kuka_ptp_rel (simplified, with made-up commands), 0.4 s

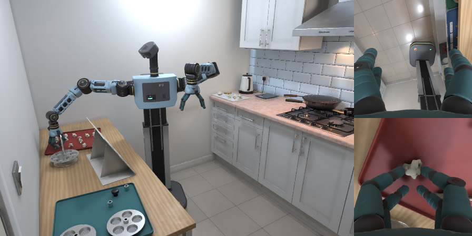R joints 65 111 -112 67 -58 53 -10, 118 -726 31, 0 0 -100, -68 73 0, 24, tips 19 -20 130, 19 20 131, -19 14 131, -19 -15 131. L joints 123 32 -106 79 -64 97 -45, 513 161 357, 0 0 -100, 0 -100 0, 112, tips 19 66 131, 19 -66 131, -19 -66 131, -19 66 131. Torso joints 772. Base. Camera 1818 -190 760, -93 18 -33, 20 98 -3

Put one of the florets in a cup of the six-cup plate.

R: PTP_REL {A1 -2.89, A2 3.13, A3 7.42, A4 3.06, A5 -3.06, A6 4.05, A7 4.44}
R: GRIP(6.8)
R: SET_thumb({thumb_x 0.0, thumb_y 2.4, thumb_z -0.2})
R: SET_index({index_x 0.0, index_y -4.8, index_z -1.0})
R: SET_middle({middle_x 0.0, middle_y -3.1, middle_z -0.9})
R: SET_ring({ring_x 0.0, ring_y 4.4, ring_z -1.2})
L: PTP_REL {A1 0.01, A2 0.04, A3 0.00, A4 0.05, A5 0.00, A6 -0.01, A7 0.01}
